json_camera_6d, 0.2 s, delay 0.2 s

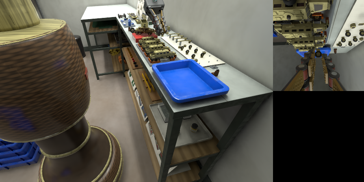R 120 -292 629, 21 93 -31, 97 -17 15, 15. Base. Camera 1052, -4 -78 -62
{"arm": {"position": [0.120, -0.292, 0.629], "rotation": [-0.084, 0.337, 0.938, 0.973, -0.174, 0.150], "gripper": 0.015}, "base": [0.000, 0.000, 0.000]}

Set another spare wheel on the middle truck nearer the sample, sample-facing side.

{"arm": {"position": [0.082, -0.294, 0.671], "rotation": [-0.083, 0.345, 0.935, 0.975, -0.164, 0.147], "gripper": 0.008}, "base": [0.000, 0.000, 0.000]}
